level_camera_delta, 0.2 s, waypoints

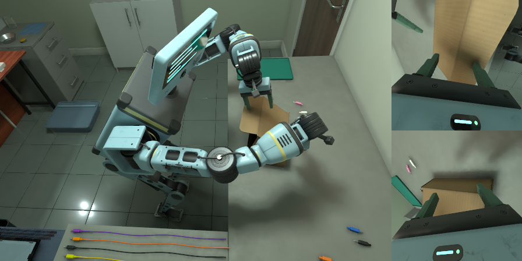R 320 811 614, 3 89 45, -21 45 -87, 92. L 194 727 729, 27 96 -7, -93 28 25, 80. Base. Camera 927, -7 76 65, 100 9 0

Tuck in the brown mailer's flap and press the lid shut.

R510540520501500502500 L501500500501500501500 B499500500
